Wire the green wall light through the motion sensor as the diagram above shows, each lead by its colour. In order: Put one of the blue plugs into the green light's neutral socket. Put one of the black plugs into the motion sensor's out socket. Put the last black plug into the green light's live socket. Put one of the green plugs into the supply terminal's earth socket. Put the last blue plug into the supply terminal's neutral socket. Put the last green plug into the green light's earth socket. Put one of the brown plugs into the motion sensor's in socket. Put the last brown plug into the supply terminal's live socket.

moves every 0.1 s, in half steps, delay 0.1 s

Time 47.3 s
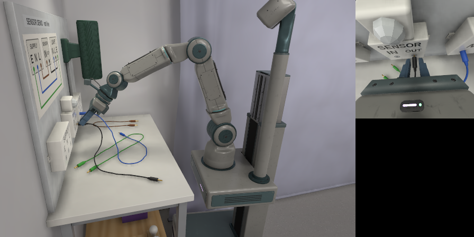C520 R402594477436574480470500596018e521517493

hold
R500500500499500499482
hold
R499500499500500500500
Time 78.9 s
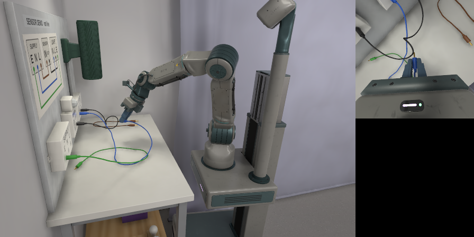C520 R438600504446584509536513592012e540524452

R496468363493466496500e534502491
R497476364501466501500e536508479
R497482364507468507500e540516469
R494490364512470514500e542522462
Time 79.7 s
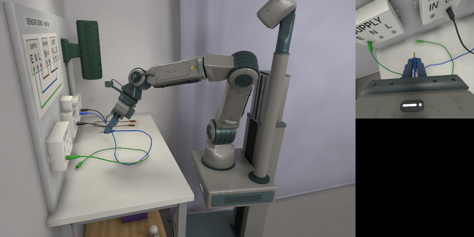C520 R436590450445582486492511599012e555529442

R470520402509478517500e492518476
R467520427505482513500e480512483
R469518451502488507500e474508489
R480512472502494504500e480504495
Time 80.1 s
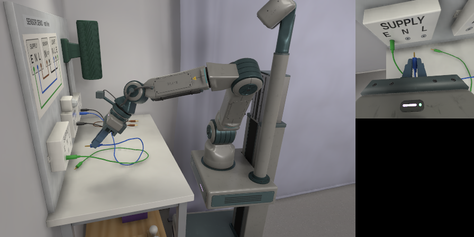C520 R430594426437575482474501597012e555533436

R491506489e490500499
Re496498502
R499500501
hold
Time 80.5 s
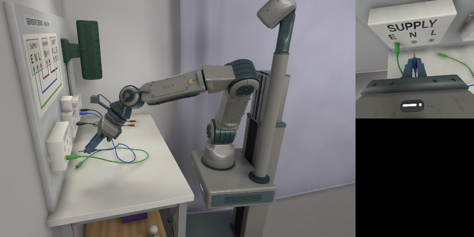C520 R428596423436574481471500596012e552534435

hold
hold
hold
hold
R492492500500498500500
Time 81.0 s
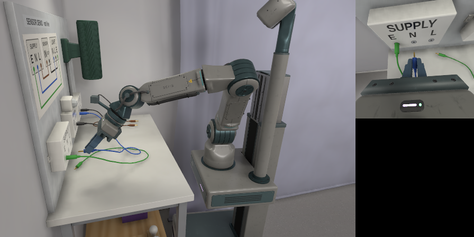C520 R428596423436574481471500596012e552534435

R482486499
R474486498
R476492496
R480494495
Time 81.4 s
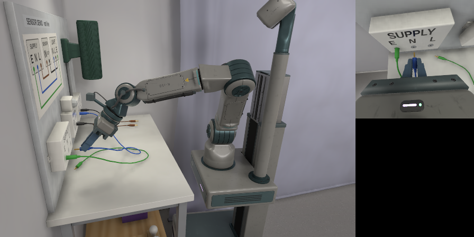C520 R425594423436574480471500596012e549534435

R483498495
R484500493
R483500495
R482498496499498501500
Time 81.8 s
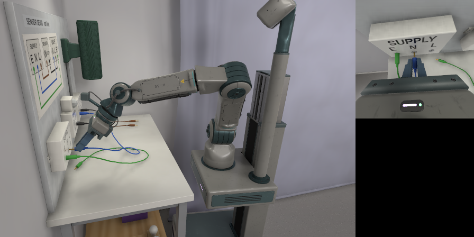C520 R421593421436574480471500596012e546536434

R477498495
R477500495499500504500
R477500495
R479500496
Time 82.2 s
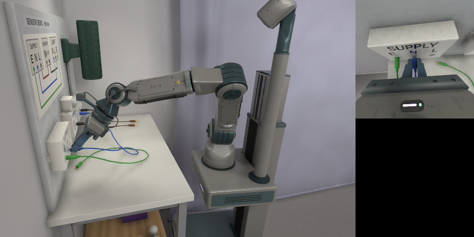C520 R418594420436574480470500595012e543536433

R474500495499500504500
R474500495
R480498495
R487498496
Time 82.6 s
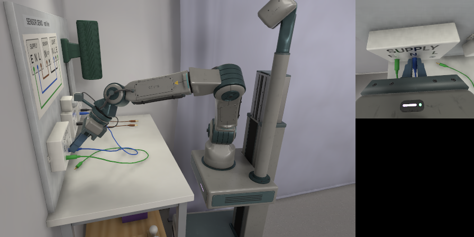C520 R416594420436574480470500595012e541537433

R494496497500500503500
R496496499
R496496499
hold
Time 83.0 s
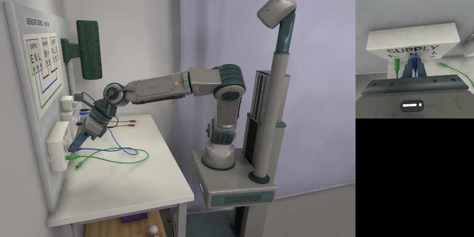C520 R416594420436575480470500595012e542537432

hold
R500498500
R503498500
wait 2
R503500500499500499513
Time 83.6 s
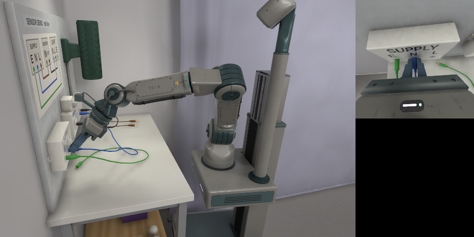C520 R416594420436574480470500595012e542537433

R504498501
R519486507500500497500
R533472512503498494500
R553458520507492481500
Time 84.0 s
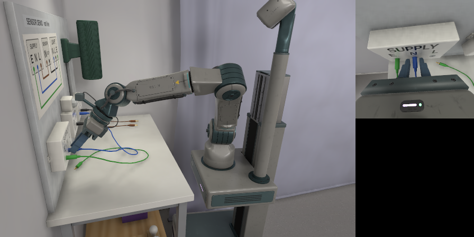C520 R418593420436574480470500595025e543537433

R562458531511488469507
R544476556512482467500
R514504577509478476500
R469538590497480500500
